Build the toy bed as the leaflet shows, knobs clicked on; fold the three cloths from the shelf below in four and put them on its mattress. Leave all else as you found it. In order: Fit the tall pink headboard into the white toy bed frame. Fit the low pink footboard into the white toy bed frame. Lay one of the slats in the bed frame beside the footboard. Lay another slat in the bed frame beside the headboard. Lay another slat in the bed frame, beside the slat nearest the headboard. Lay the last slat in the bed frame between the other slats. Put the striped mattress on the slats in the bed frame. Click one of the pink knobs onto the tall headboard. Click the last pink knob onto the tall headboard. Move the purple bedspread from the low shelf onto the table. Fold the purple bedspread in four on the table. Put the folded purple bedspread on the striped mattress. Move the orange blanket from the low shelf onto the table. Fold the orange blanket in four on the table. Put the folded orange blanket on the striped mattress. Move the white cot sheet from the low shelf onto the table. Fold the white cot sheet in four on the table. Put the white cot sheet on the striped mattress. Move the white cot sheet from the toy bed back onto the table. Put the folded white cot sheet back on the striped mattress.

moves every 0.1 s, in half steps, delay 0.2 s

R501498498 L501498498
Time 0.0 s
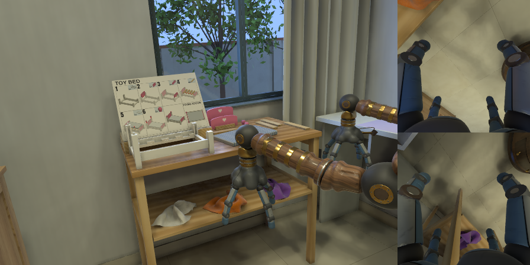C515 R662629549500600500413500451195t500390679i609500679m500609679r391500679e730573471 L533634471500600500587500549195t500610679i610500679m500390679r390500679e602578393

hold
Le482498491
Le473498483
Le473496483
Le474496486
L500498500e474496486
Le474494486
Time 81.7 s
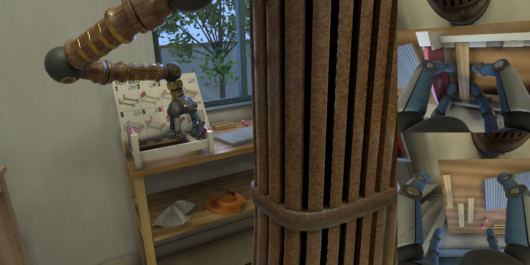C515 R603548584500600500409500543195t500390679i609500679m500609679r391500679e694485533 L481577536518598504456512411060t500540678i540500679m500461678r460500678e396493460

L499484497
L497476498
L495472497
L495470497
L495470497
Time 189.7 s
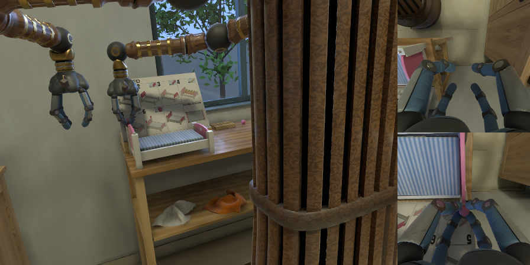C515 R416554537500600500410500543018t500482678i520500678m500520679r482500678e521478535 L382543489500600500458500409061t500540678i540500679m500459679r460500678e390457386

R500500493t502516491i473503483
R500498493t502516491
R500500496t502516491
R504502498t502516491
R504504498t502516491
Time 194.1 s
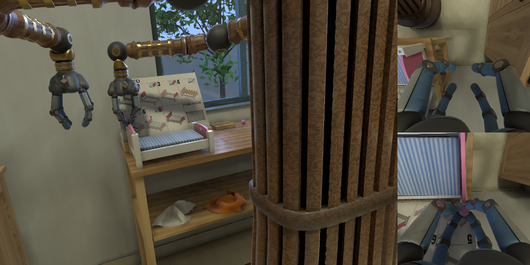C515 R416554537499600500410500543018t500482678i519500678m500520679r482500678e522479536 L382543489500600500458500409061t500540678i540500679m500459679r460500678e390457386

Rt502516491
Rt502516491
R503504492t502516491
R504502490t502516491
Rt502516491
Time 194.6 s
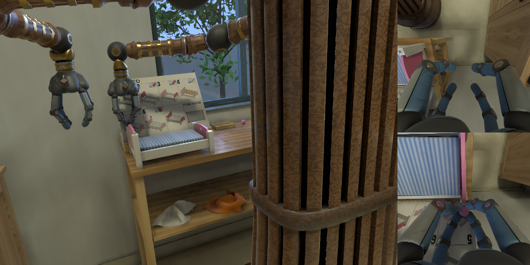C515 R416554537500600500410500543018t500482678i519500678m500520679r482500678e521479535 L382543489500600500458500409061t500540678i540500679m500459679r460500678e390457386

R503500492t502516491
R502500494t502516491
R503504495t502516491
R502504497t502516491
R502506497t502516491
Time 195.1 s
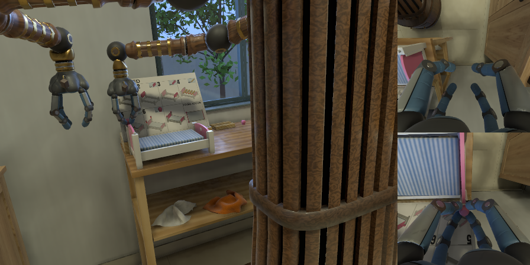C515 R416554536500600500410500543018t500482678i519500678m500520679r482500678e521479535 L382543489500600500458500409061t500540678i540500679m500459679r460500678e390457386

Rt502516491
R502504494t502516491
R500502493t502516491
R499502490t502516491
R498500492t502516491
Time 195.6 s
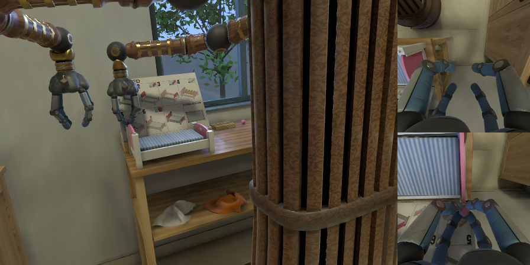C515 R416554536500600500410500543018t500482679i519500678m500520678r481500678e521479535 L382543489500600500458500409061t500540678i540500679m500459679r460500678e390457386

R500500496t502516491
R504502498t502516491m503473483
Rt502516491
R504504498t502516491
R504506498t502516491
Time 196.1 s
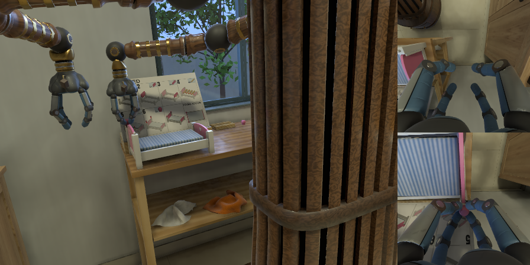C515 R415554536500600500410500543018t500482679i519500678m500520678r482500678e520479534 L382543489500600500458500409061t500540678i540500679m500459679r460500678e390457386

Rt502516491
R501504498t502516491
R500502500t502516491
R500502500t502516491
R500500500t502516491m502472483
R502498501t502516491
R504502500t502516491
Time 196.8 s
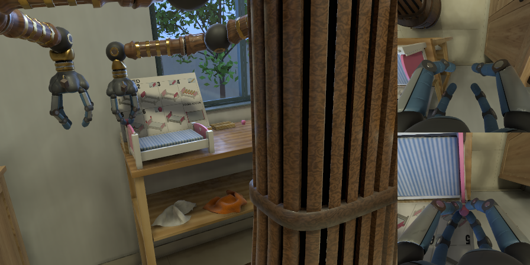C515 R415554536500600500410500543018t500482679i519500678m500520678r482500678e520479534 L382543489500600500458500409061t500540678i540500679m500459679r460500678e390457386

Rt502516491m502473484
R506504499t502516491
Rt502516491
R503504499t502516491i474503484
R502502504t502516491
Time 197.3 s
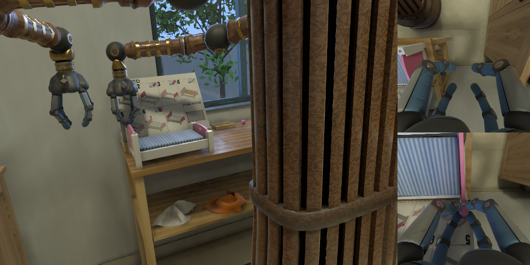C515 R415554536500600500410500543018t500482679i519500678m500520679r482500678e520479534 L382543489500600500458500409061t500540678i540500679m500459679r460500678e390457386

Rt502516491
R502502504t502516491m502473483
R504500505t502516491
R506500502t502516491
R506502499t502516491
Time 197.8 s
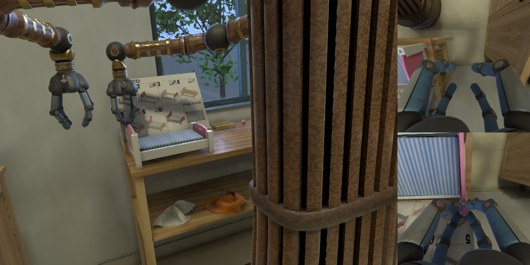C515 R415554537500600499410500543018t500482679i520500678m500520678r482500678e520479534 L382543489500600500458500409061t500540678i540500679m500459679r460500678e390457386

R506504499t502516491
Rt502516491
R506506499t502516491
R504504500t502516491
R508502503t502516491
Rt502516491
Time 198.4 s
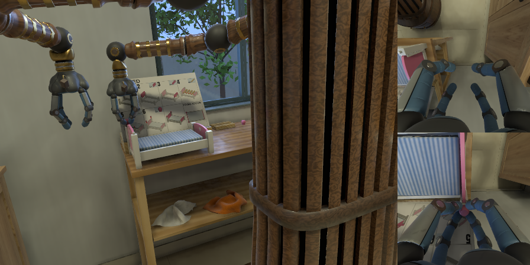C515 R415554537500600500410500543018t500482679i520500678m500520679r482500678e520479534 L382543489500600500458500409061t500540678i540500679m500459679r460500678e390457386

R508500503t502516491
Rt502516491
R507502500t502516491
R504504498t502516491
Rt502516491
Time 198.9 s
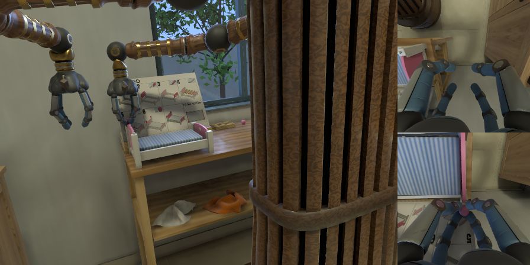C515 R415554537500600499410500543018t500482679i520500679m500520679r482500678e521479535 L382543489500600500458500409061t500540678i540500679m500459679r460500678e390457386

R506506499t502516491
R506506499t502516491
R508502498t502516491
R511502498t502516491
Rt502516491
R511500498t502516491
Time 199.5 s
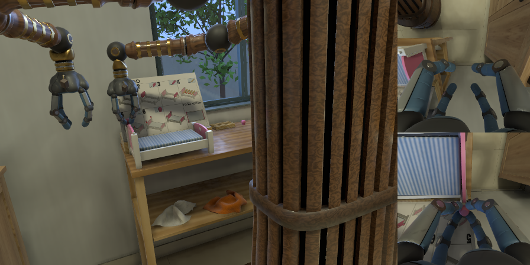C515 R415554537499600500410500543018t500482679i520500678m500520679r482500678e521479535 L382543489500600500458500409061t500540678i540500679m500459679r460500678e390457386

R507500497t502516491
R502502497t502516491m501473484
R502504497t502516491i474504484
Rt503516491
R504506498t503516491
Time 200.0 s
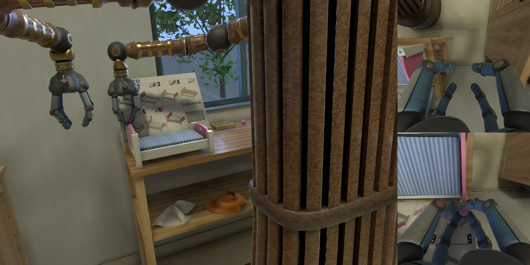C515 R416554537500600500410500543018t500482679i520500678m500520679r482500678e521479535 L382543489500600500458500409061t500540678i540500679m500459679r460500678e390457386

R504504493t503516491
R505502492t503516491
Rt503516490i473503483m501473483
R505500492t503516491
R503500488t503516490
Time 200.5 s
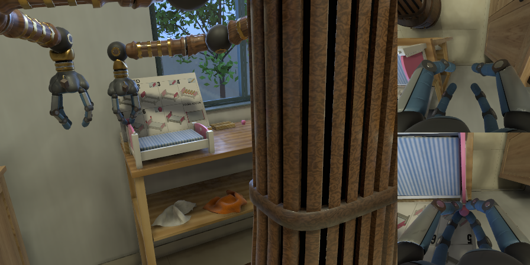C515 R416554537500600500410500543018t500482679i519501678m500520679r482500678e521479535 L382543489500600500458500409061t500540678i540500679m500459679r460500678e390457386

R505500489t503516491
R502498489t503516491
R502498497t503516491
R501500498t503516491
R503502499t503516491
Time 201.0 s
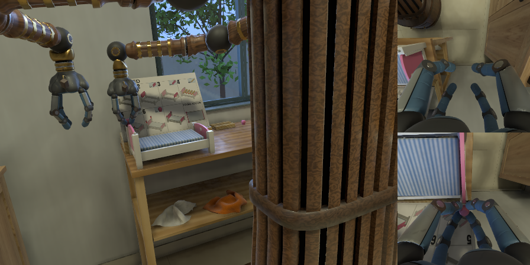C515 R416554536500600500410500543018t500482678i519501678m500520679r482500678e521480535 L382543489500600500458500409061t500540678i540500679m500459679r460500678e390457386

R504504498t502514492i476503485m502475485r520499488
Rt503516491i474503484m502473483r522499486
Rt503516490i473503483
Rt503516491i474503484
Rt503516491
R504504498t502516491
R504506498t503516491
R504510498t503516491
R504514498t503516491
R504518498t503516491
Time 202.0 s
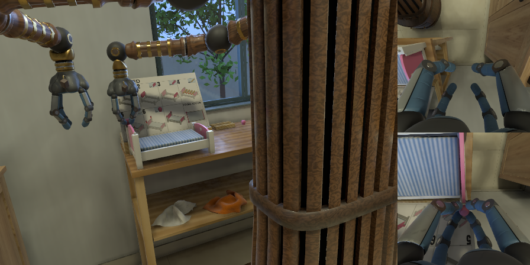C515 R416554536500600500410500543018t500482678i519500678m500520678r482500678e521480535 L382543489500600500458500409061t500540678i540500679m500459679r460500678e390457386

R504518498t503516491r522500487
R502518497t500518489i474500484m500474484r524500485
hold
R504520498
hold
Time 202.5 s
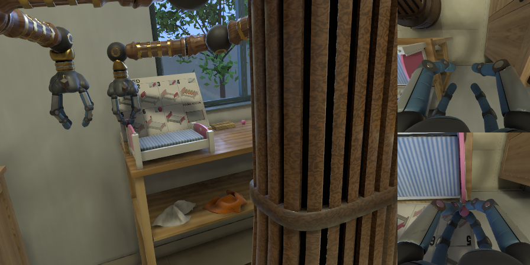C515 R416555536500600500410500543018t500482678i519500678m500520678r482500677e521480534 L383543489500600500458500409061t500540678i540500679m500459679r460500678e390457386

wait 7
R504514498
R504510498
R504504498
R504500498
R502496497
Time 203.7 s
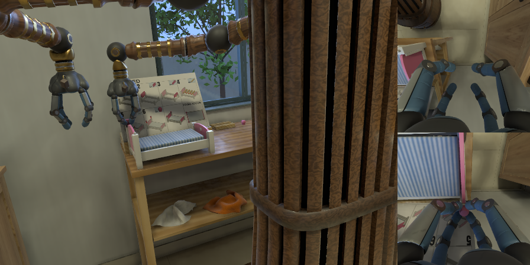C515 R416555536500600500410500543018t500482678i519499678m499520678r481500677e521480534 L382543489500600500458500409061t500540678i540500679m500459679r460500678e390458386

R502492497
R502490497
hold
hold
hold
